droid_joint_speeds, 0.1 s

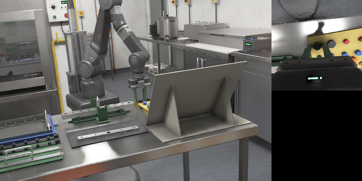R joints -29 34 108 0 38 40, 426 127 29, 0 0 -100, 19 98 0, 40. Torso joints 470. Base. Camera 1858 -686 524, -85 47 -26, 50 86 -8

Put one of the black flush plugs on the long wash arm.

[0.00, 0.00, 0.00, 0.00, 0.00, 0.00, 1.00, 0.000, 0.000, 0.000, 0.00]
